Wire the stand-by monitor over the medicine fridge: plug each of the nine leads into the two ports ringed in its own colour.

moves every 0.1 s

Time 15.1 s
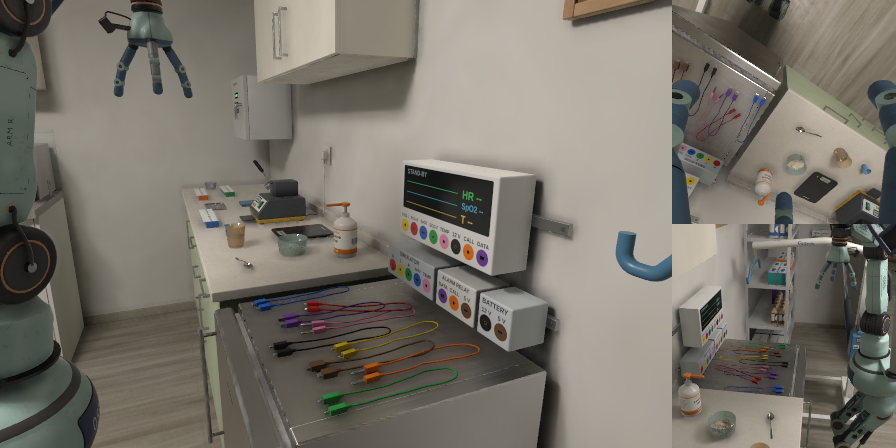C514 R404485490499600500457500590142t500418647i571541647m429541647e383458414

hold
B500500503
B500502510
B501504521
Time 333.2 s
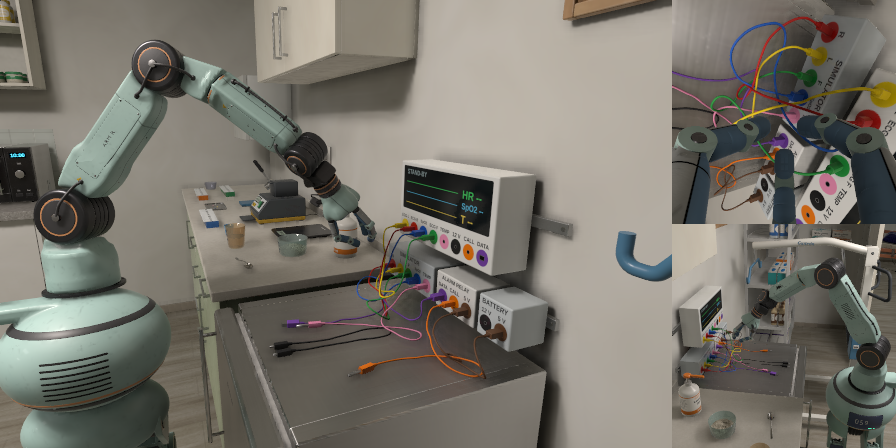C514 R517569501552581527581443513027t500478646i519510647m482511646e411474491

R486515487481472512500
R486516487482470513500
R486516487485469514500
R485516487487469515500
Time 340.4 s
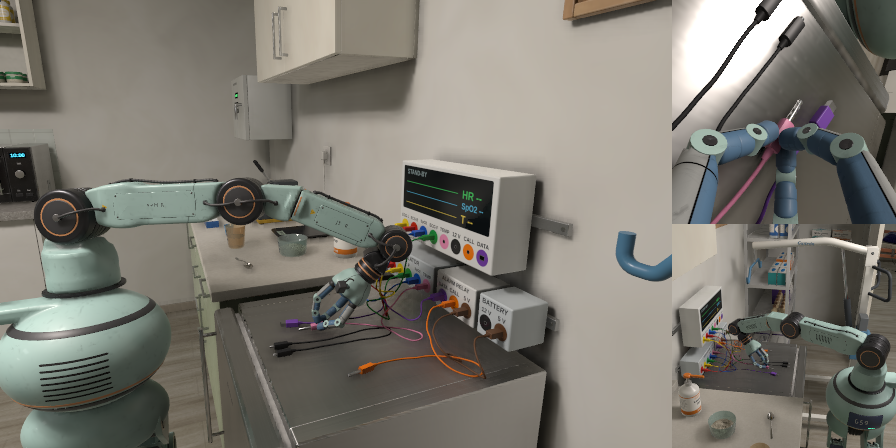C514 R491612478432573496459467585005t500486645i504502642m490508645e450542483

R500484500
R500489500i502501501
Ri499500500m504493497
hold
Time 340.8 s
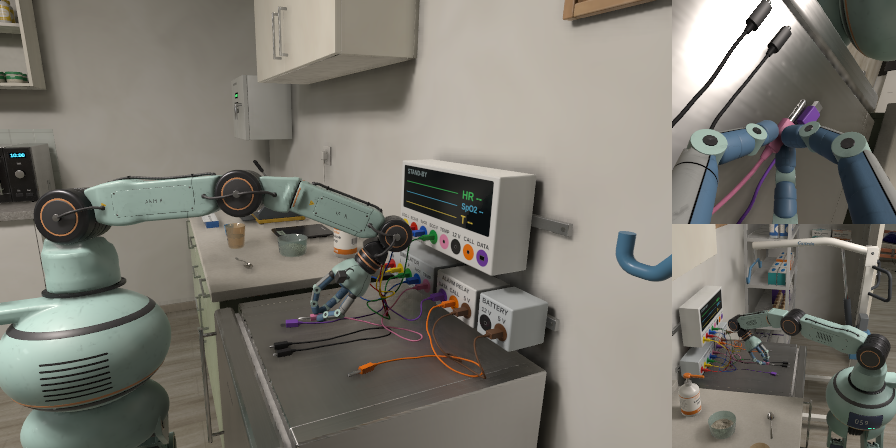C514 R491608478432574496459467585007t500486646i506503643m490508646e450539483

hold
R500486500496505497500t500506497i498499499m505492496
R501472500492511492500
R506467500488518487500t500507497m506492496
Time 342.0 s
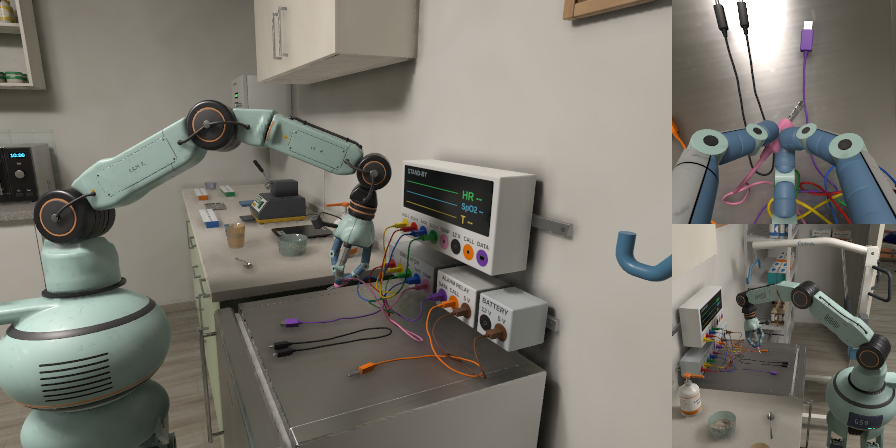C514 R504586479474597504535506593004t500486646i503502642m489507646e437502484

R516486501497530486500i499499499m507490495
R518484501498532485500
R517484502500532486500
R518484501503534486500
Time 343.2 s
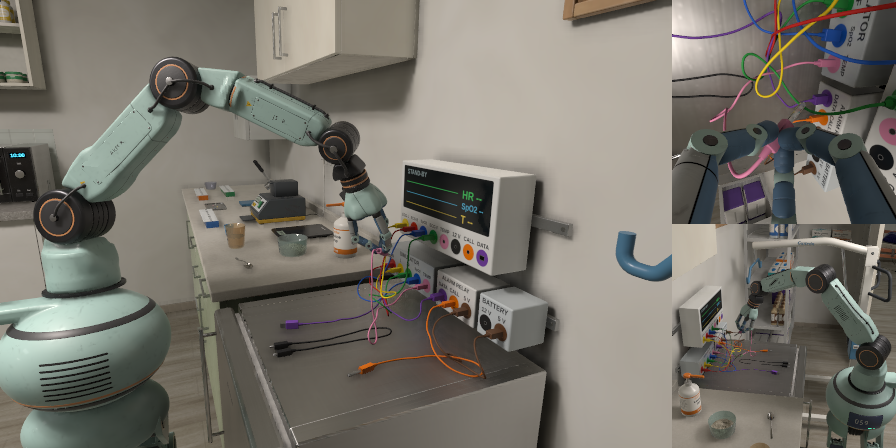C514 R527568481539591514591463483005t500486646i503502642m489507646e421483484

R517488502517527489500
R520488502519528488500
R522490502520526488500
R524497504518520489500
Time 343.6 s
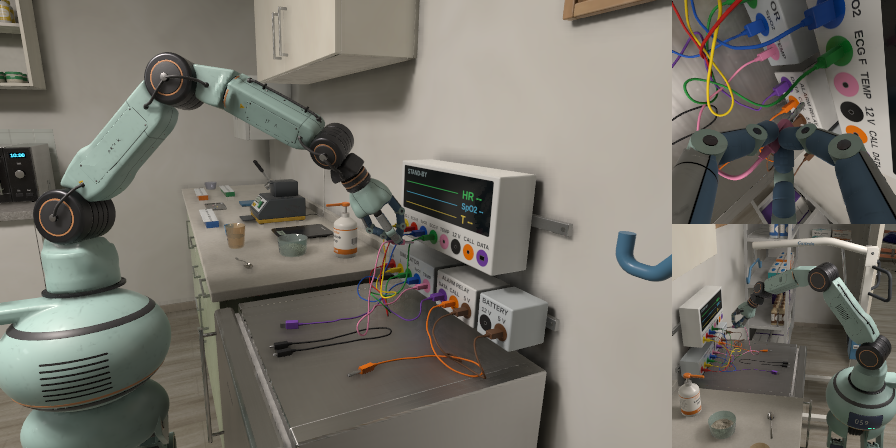C514 R536563482560579517568461438005t500486646i503502642m488506646e419481484

R525503505513513491500
R522507504507507494500
R517508502503503496500
R509505501
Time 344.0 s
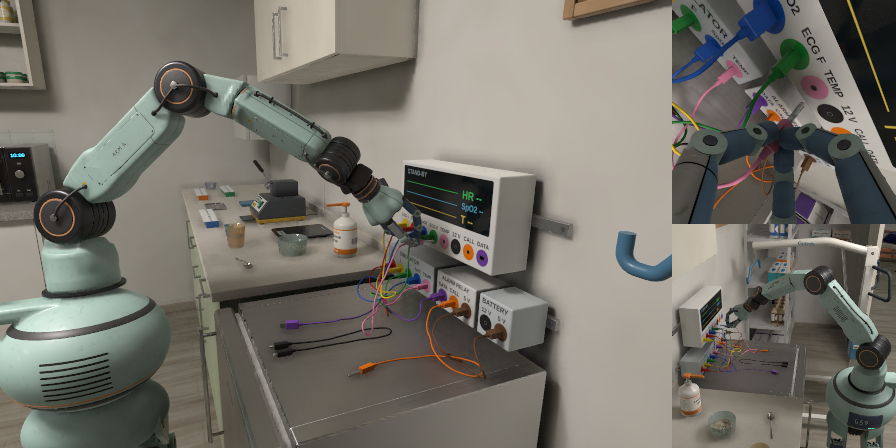C514 R545565483569570517556464425005t500486646i503502642m488506646e424485484

hold
hold
hold
R505500502501499499500
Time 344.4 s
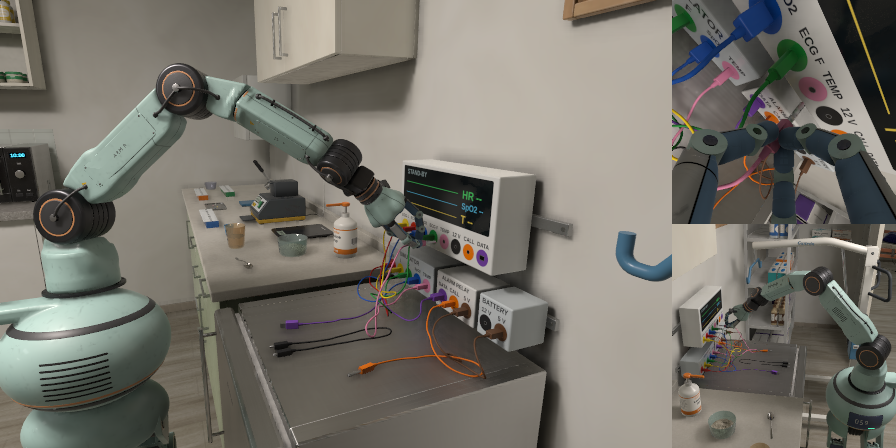C514 R546565483569570517555464425005t500486646i503502642m488506646e425486484

R509500503501498498500
R511501503501497499500
R510500503501497499500
R507501502501498499500
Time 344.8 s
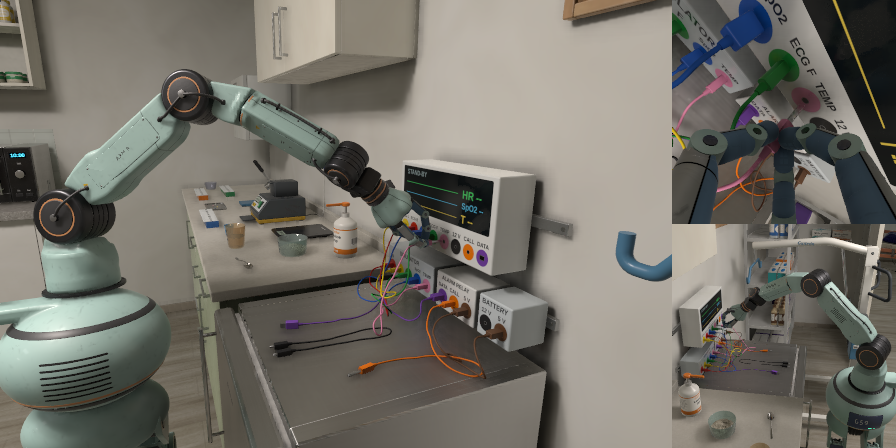C514 R550566485570568521557464426005t500486646i503502642m488506646e427489483

R504502500
R503502499
R504502500
R504501501
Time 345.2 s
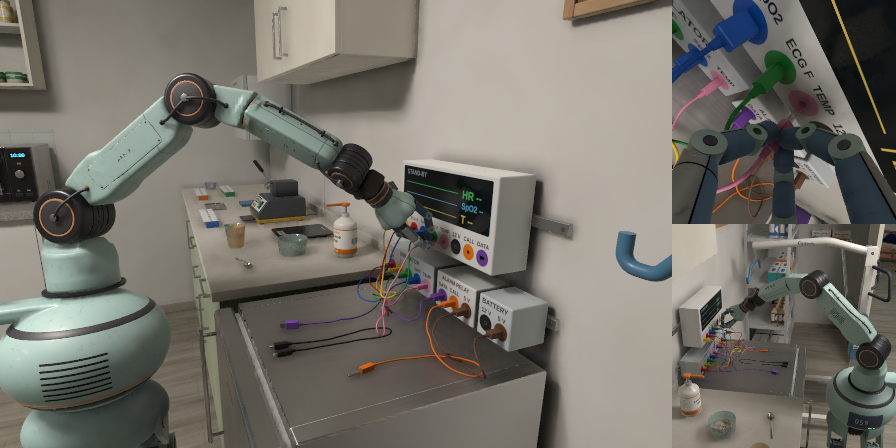C514 R552566485570568522558464427005t500486646i503502642m488506646e429491482

R504500502
R504499502
R504499502
Rt499509496i501500500m508489494
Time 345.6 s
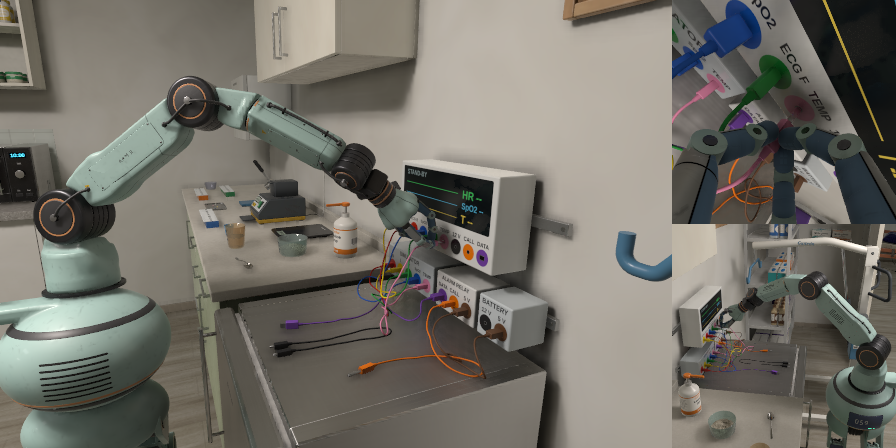C514 R554566485570568522558464427005t500486646i503502642m488506646e430492483

R501500501
hold
Ri497499498m509491494
hold
hold
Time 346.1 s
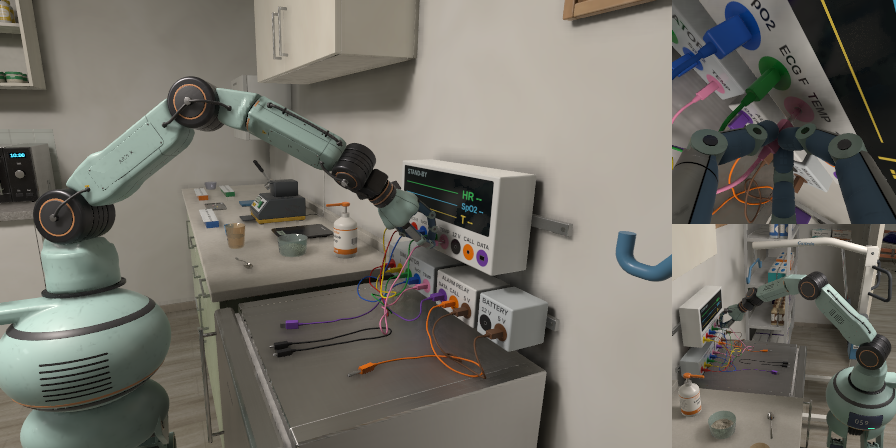C514 R554566485570568522558464427004t500486646i502501641m488506646e430492483

R502500501t499510495i499500500m510489493
Rt499510495
R502500501t499510495
R503500501t499510495
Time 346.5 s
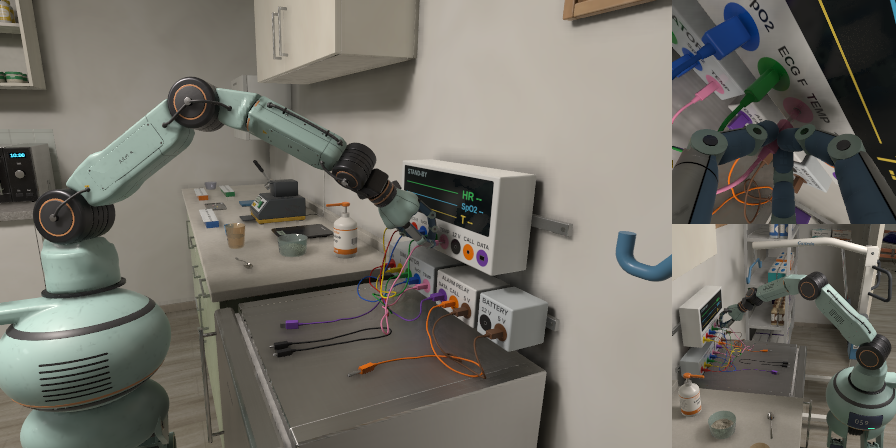C514 R554566486570568522558464427004t500486646i502501641m488506646e430492483

Rt499510495
R503501502
hold
R504500502t499510495i500499499m510490493
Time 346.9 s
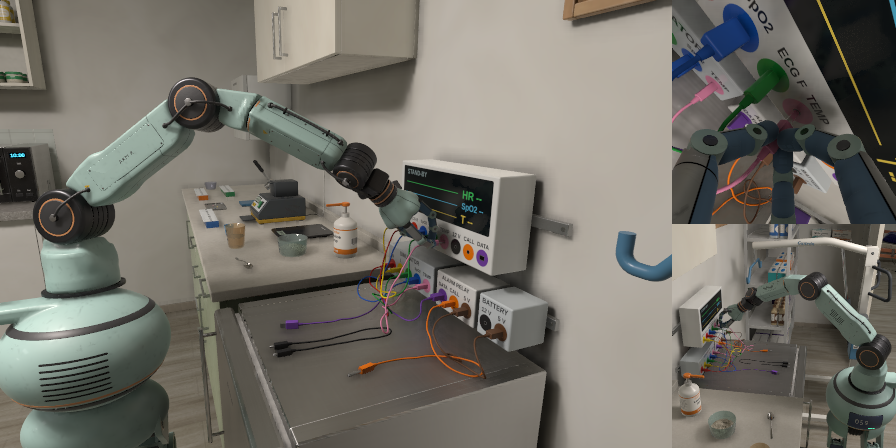C514 R554566486570568522558464427004t500486646i502501641m488506646e430493483

hold
R504501502
R504501501
R504501501
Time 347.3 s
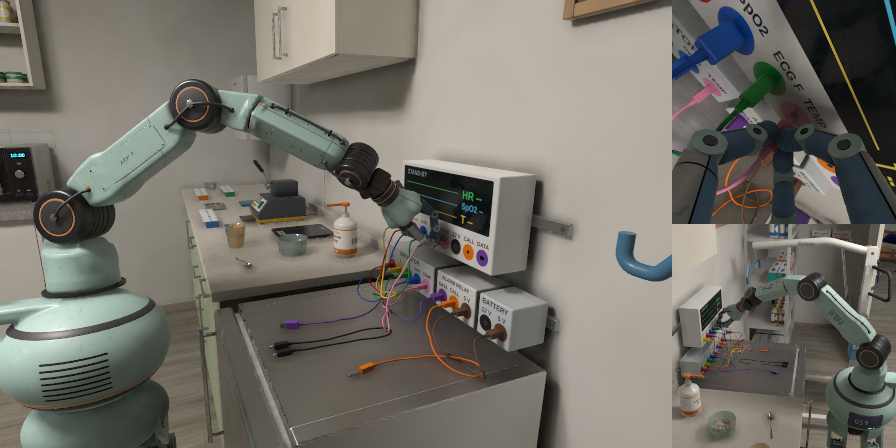C514 R555566486570568522558464427004t500486646i502501641m488506646e431494483

hold
hold
R502500501
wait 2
R501500501t499514493i493496496m516487489
R500500500t499511494i494497496m513490491
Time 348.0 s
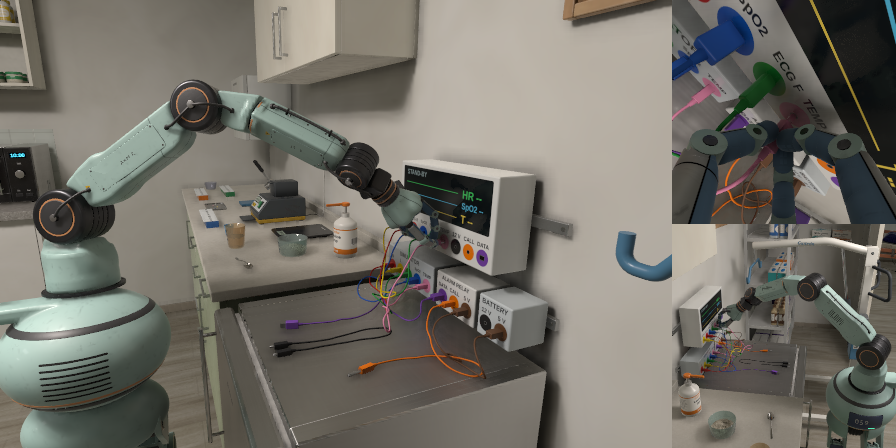C514 R556566486570568522558464427003t500486646i502501640m488506646e431494483

R500500500t500504499i498499499m504496498
R500500500t500499500i502501500m499500500
Rt500496500i504502501m497501500
Ri505503501m497501500
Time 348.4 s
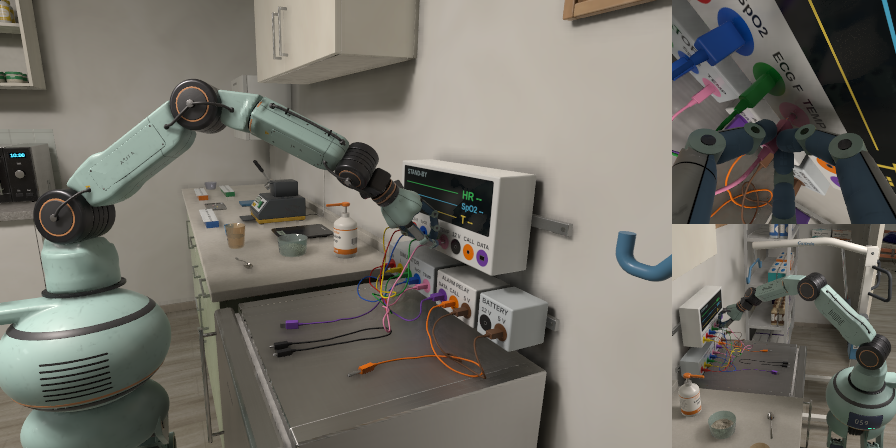C514 R555566486570568522558464427007t500484646i503501640m486508646e431493483

Rt500497500i504502501
Rt500499500
Ri503502501
Ri506504503m499501500
R497501500501498497500t500499500i508505504
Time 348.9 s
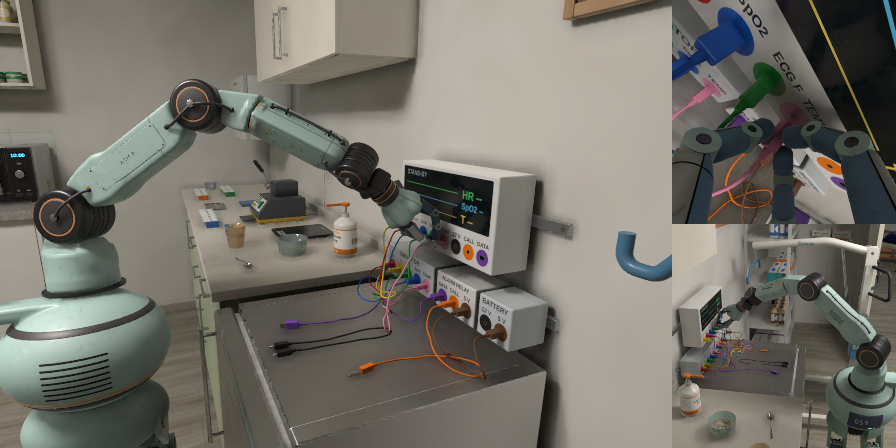C514 R555566486570568522558464427013t500482646i508504642m485508646e431493483

R495502499502497494500i508505504m499501500
R494502497503497493500t500499501m499501500
R494502497503497493500
R494502497503496493500i502501501
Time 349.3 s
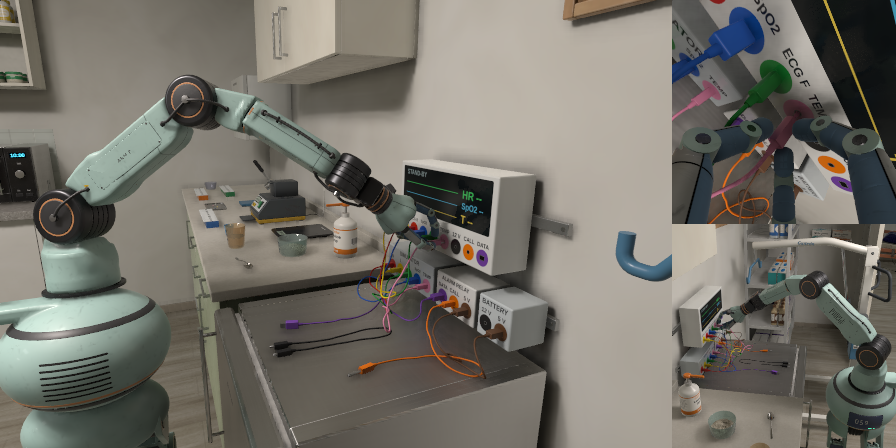C514 R553567486575560528557461428021t500481647i515509645m484509646e429491481

R494501497502497493500
R497501498501498495500
Ri501501501
hold
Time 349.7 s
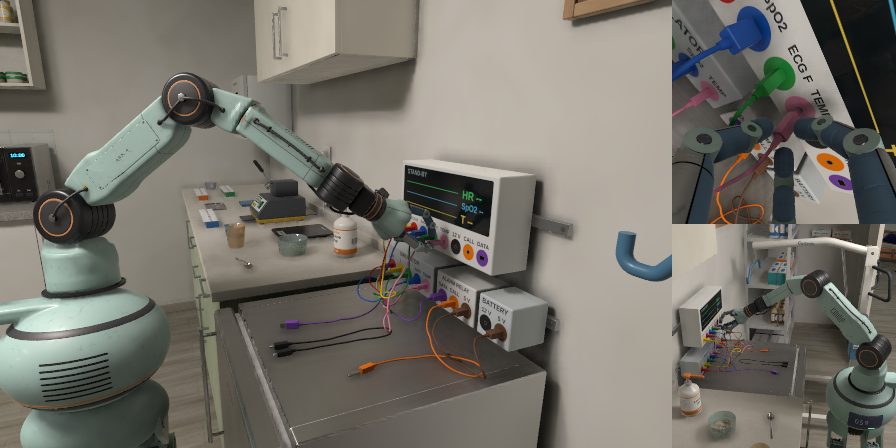C514 R552567485578554531557459429022t500481647i516509646m483509646e429491480

Rt500505500i496498501m504498501
Rm504498500
Rt500506500i495497500m504498500
Rt500506500i494497500m505497500
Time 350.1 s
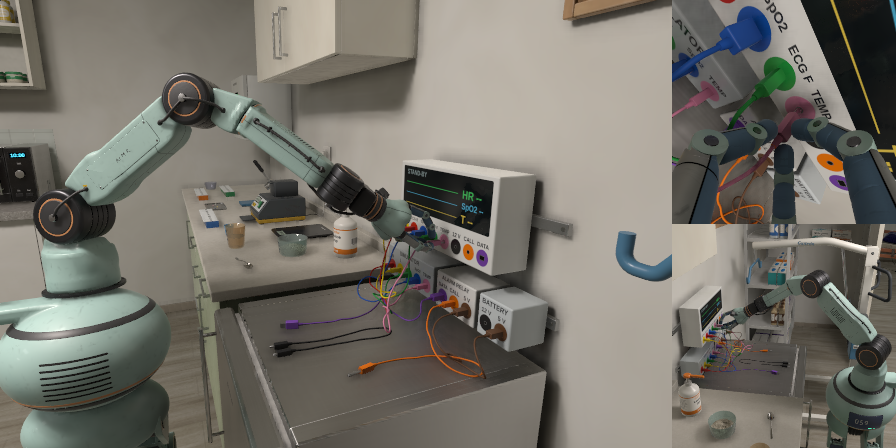C514 R552567485578554531557459429014t500486647i513508647m487508647e429491480

Ri496497499
Rt500502499i496498498m503498499
Rt500505496i493496495m507496495
hold
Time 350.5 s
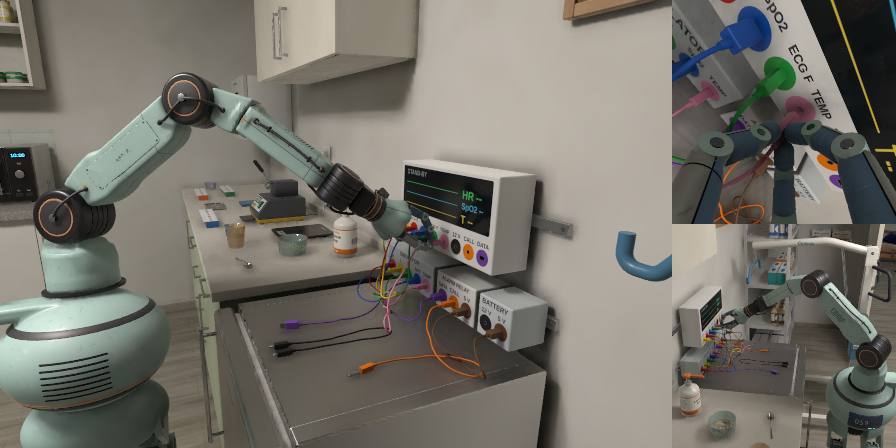C514 R552567485578554531557459429006t500489647i508504645m489506647e429491480

Rt500507497i494496497m507495496
R501499501
R502499501i496497499
R504500502
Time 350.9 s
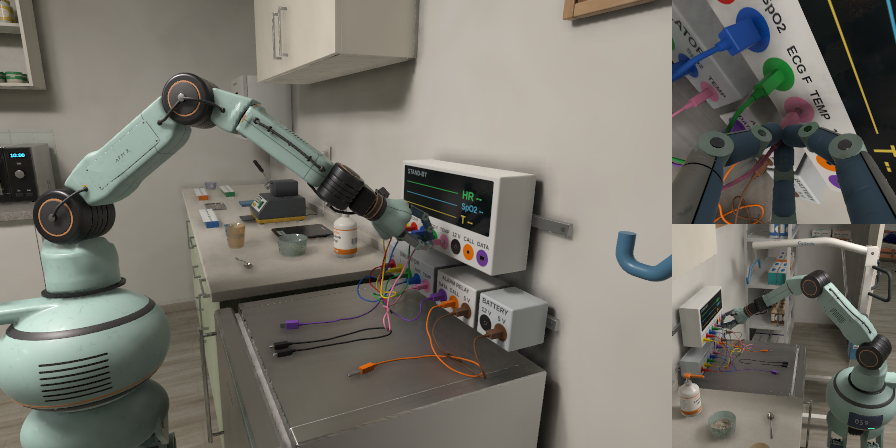C514 R552567485578554531557459429003t500490646i506503645m490506646e429491480

R506501503
R508500503
R509500504
R510501505m507497497
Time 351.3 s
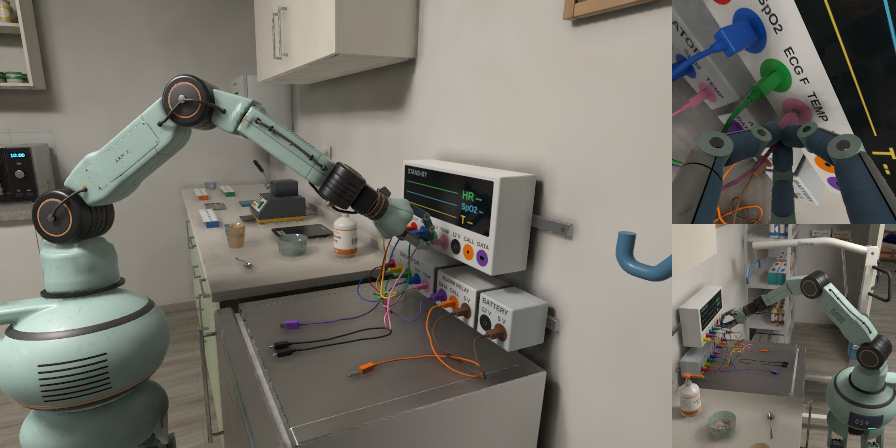C514 R553566485578554531557459429003t500489646i505503645m489505646e429492480

R512502505i496498498
R513502506
R511501505
hold
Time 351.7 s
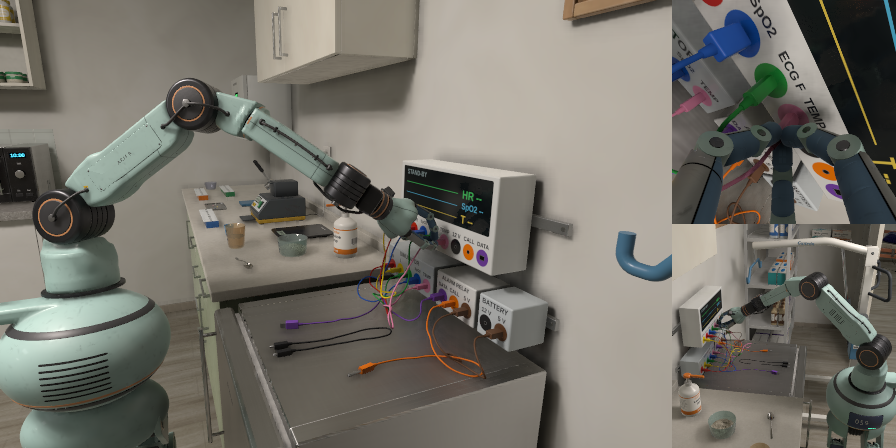C514 R555567486578555531557459429003t500489646i505503645m489505646e431493480

hold
hold
R503500502
R499500500t500505498i498498498m506498497
Rt500501499i499499499m502499499
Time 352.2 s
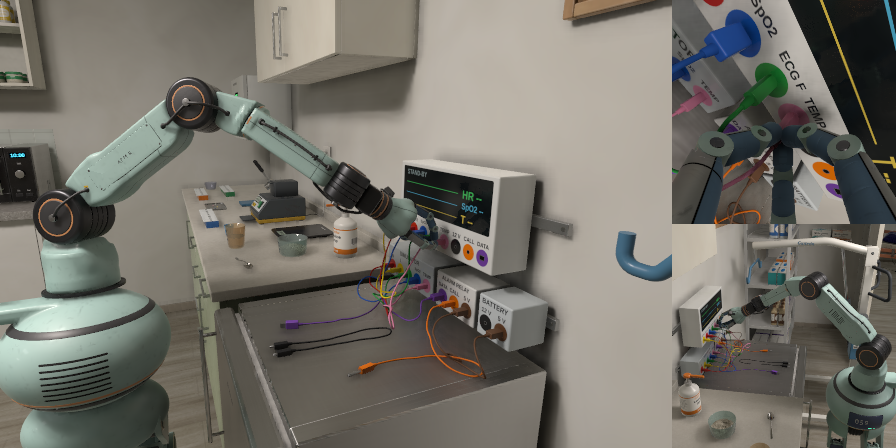C514 R555567486578554531557459429003t500490646i505503645m489505646e430493480

Rt500498500i501500500m499500500
Rt500496500i503501500m497501500
R500500501t500494500i505503500m495502500
Rt500490500i511506501m492505500
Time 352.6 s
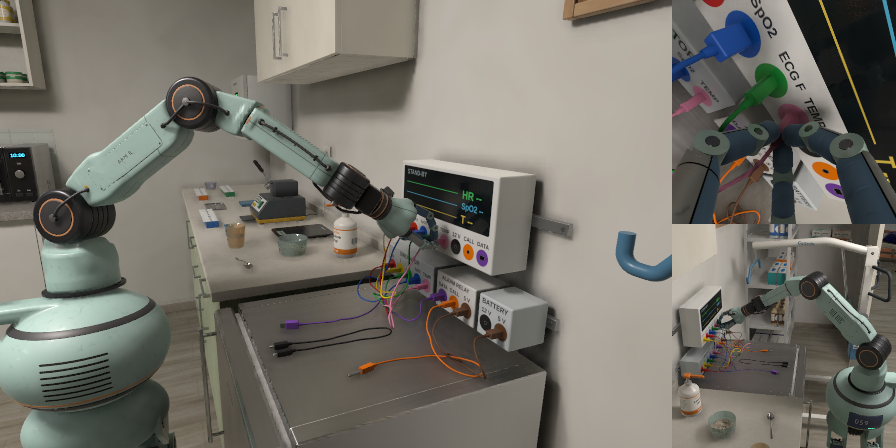C514 R555566486578554531557459429009t500486646i507504644m487506646e430493480

R500500500t500493501i510506502m492505500
Ri508505502m497503500
R500499499t500499500
R497493499500500501500i502501501
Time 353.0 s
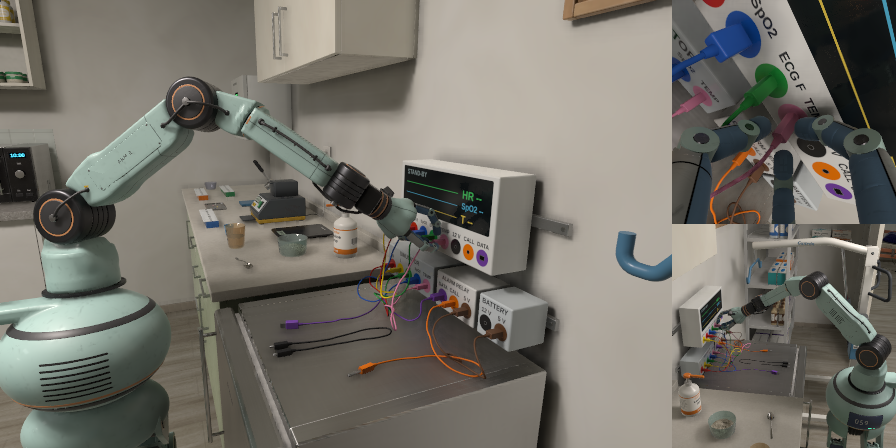C514 R555566486578554531557459429026t500479647i517510646m481511646e430493480

R492485497500499501500
R483481493497498503500i501500500
R475482491493496505500
R467490495485491507500
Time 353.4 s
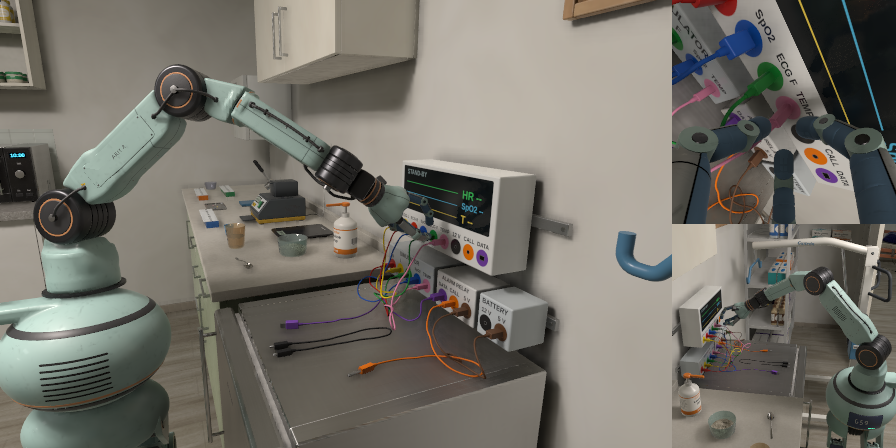C514 R548559484575559531561458433026t500479646i518510647m481511646e424486480

R462499501478485508500
R462506506475481508500
R464510509475478509500
R467512510476476510500
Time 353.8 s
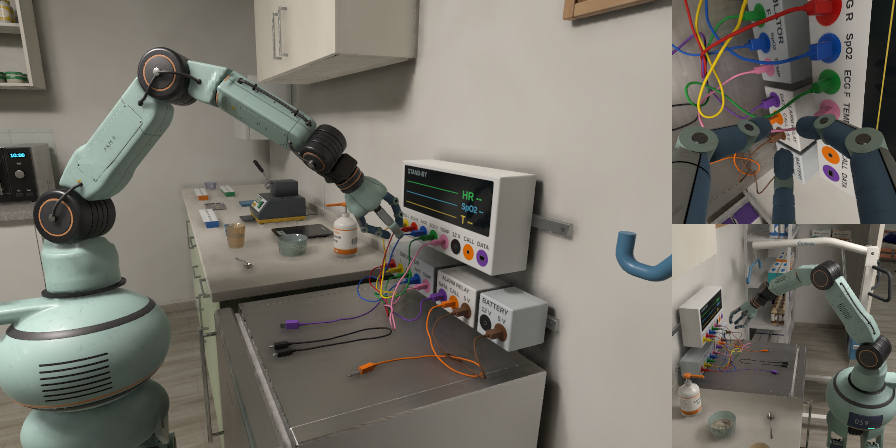C514 R531561485560576526580448469026t500479646i518510646m481511646e416478483

R467513511477475510500
R468514511479474510500
R468514512481473510500
R468515512483472511500
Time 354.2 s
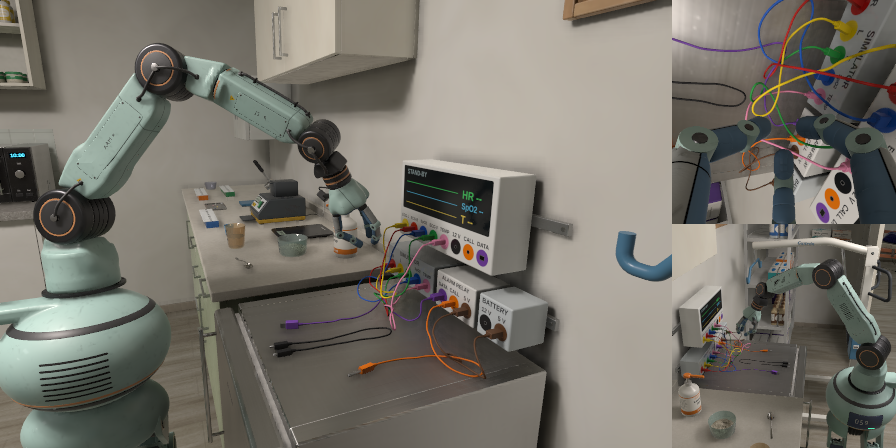C514 R516567490539590519589458518026t500479646i518510646m481511646e413476488

R469514512484471512500
R470514512486471512500
R470514512488471512500
R475512510491476511500
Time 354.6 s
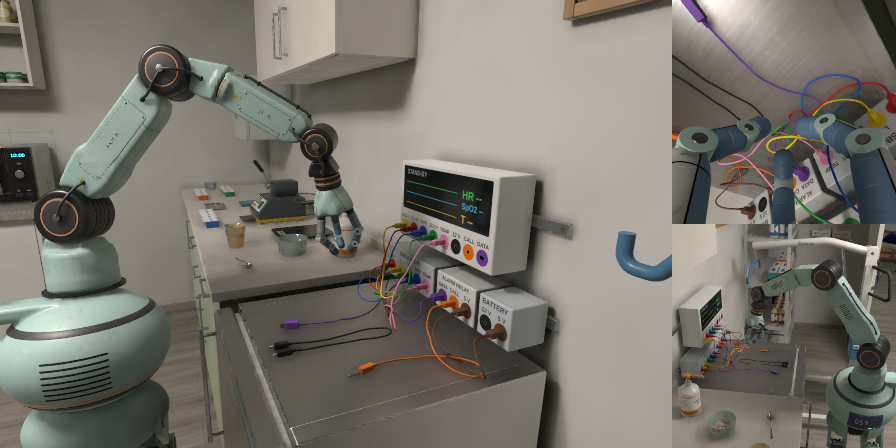C514 R504573494519597512579477557026t500479646i518510646m481511646e413476492

R481509508494481509500
R489505504497489505500
hold
hold
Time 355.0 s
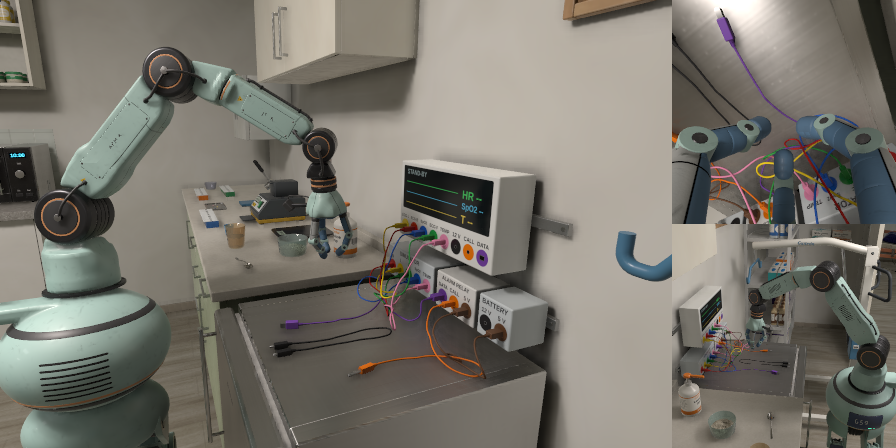C514 R496576497507599507565490575026t500479646i518510646m481511646e414477494

hold
B497500500
B487500500
B474500500
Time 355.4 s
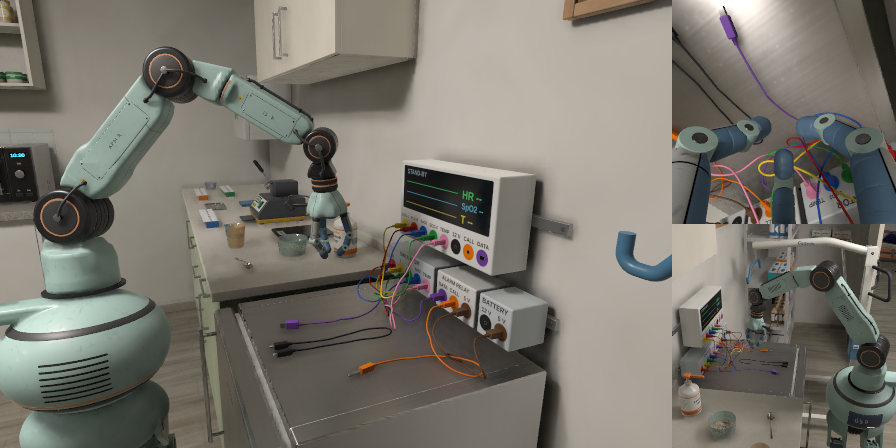C514 R497576496507600507565490575026t500479646i518510646m481511646e415477492

B462500500
B451500500
B444500501
B440500501
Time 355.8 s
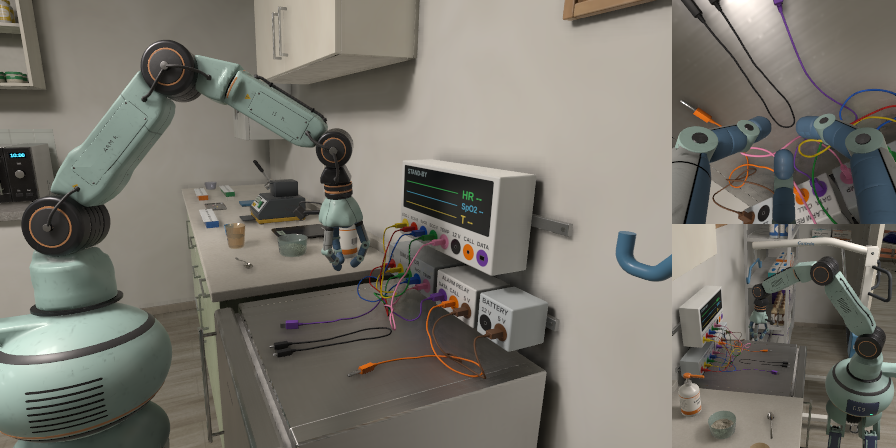C514 R506576473507599507565490575026t500479646i518510646m481511646e422477474

B437500501
B440500500
B445500500
B454500500
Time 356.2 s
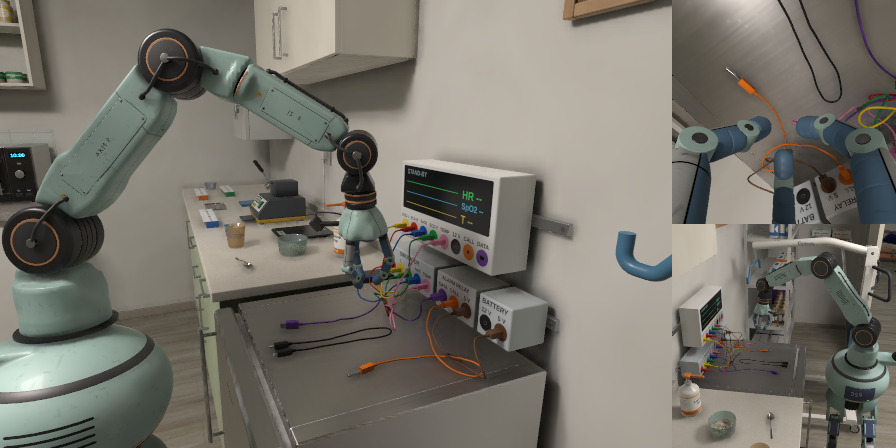C514 R515576449507599508565490575026t500479646i518510646m481511646e432477449

B464500500
B476500500
B489500500
R499499503499500500500
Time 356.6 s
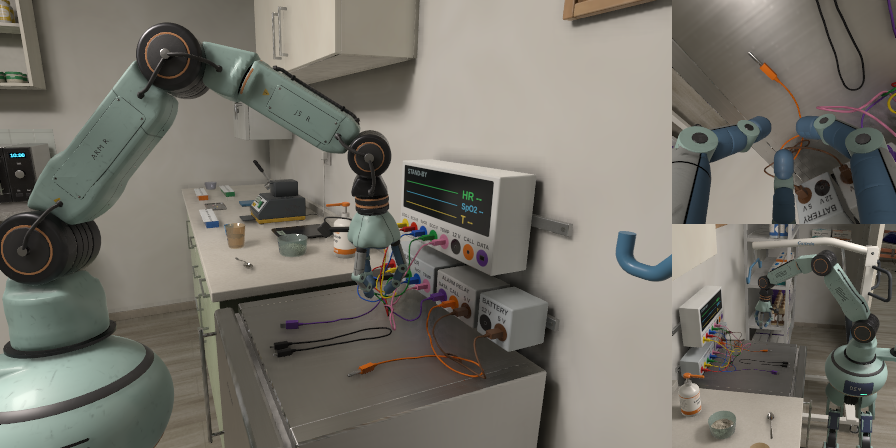C514 R519576441507599508565490575026t500479646i518510646m481511646e436477438

hold
hold
hold
hold
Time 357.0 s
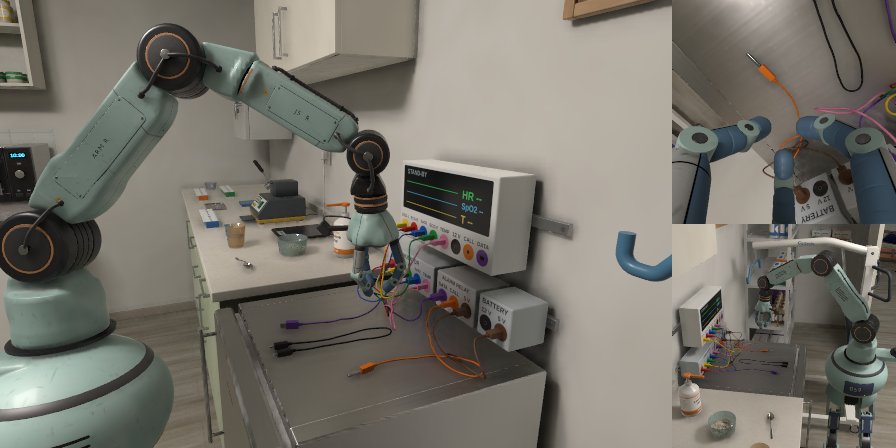C514 R519576442507600507565490575026t500479646i518510646m481511646e436477439

hold
hold
R491504503498492504500
R482509506496484508500
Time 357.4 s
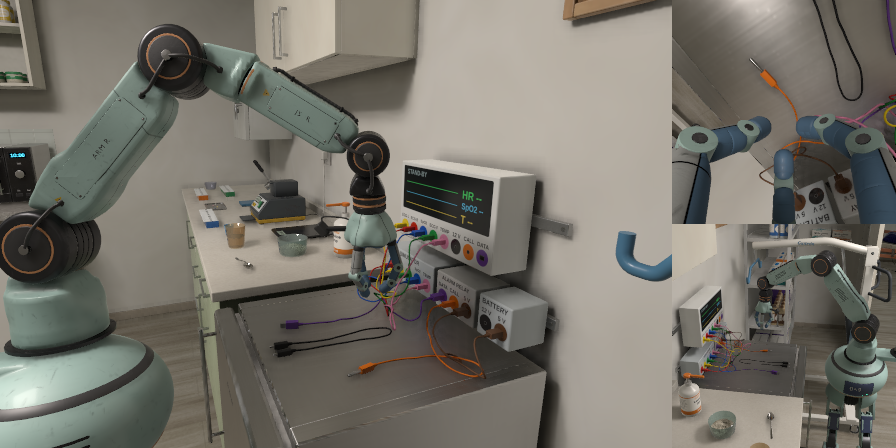C514 R517577442504600506561493579026t500479646i518510646m481511646e436477439

R475512509496477512500
R469514511496472515500
R467516511498470517500
R466516511499470518500
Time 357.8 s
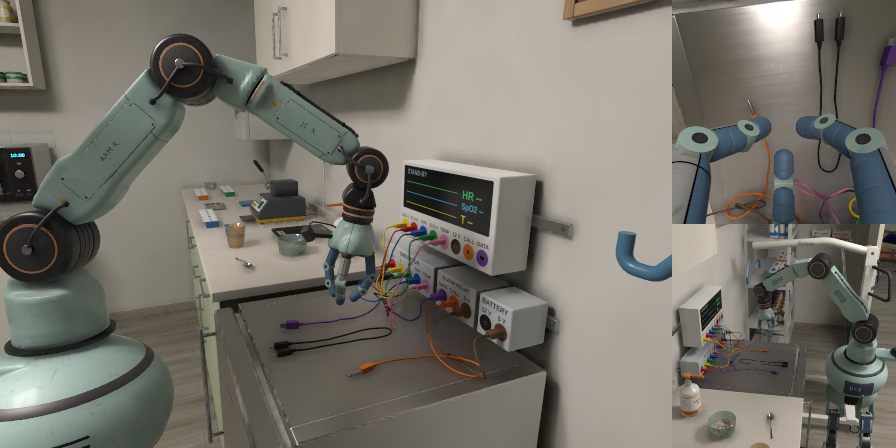C514 R503583446483598498526506596026t500479646i518510646m481511646e438480443

R467516511501471519500
R466517512503471520500
R468518511505472520500
R468519511507473521500
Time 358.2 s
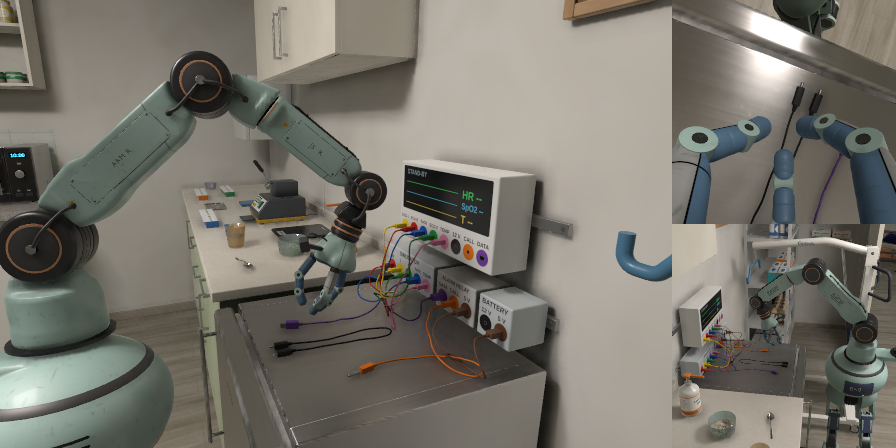C514 R486591451455588488475500597026t500479646i518510647m481511646e443485449

R469521511509474521500
R471523510510475521500
R476525508510478520500
R483527506509483517500
